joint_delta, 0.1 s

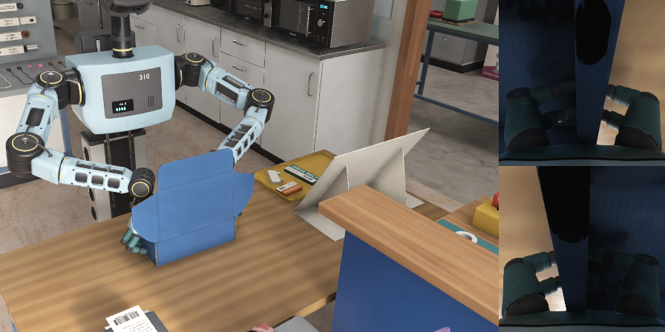R joints 70 36 -91 94 -109 78 151, 468 -134 0, 1 -1 -100, 2 100 -1, 8, tips 19 -13 108, 19 11 107, -19 11 107, -19 -13 108. L joints 72 32 -94 92 -107 77 152, 470 109 1, 1 1 -100, 1 100 1, 8, tips 19 14 109, 19 -11 109, -19 -11 108, -19 13 108. Torso joints 668. Base. Camera 1599 -583 890, -73 51 -45, 56 83 3

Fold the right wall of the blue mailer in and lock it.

R497499500494502496494514t500494502i500509502m500508503r500494502 L499498500496501499497510t500505500i500495500m500494500r500505500 B500500500
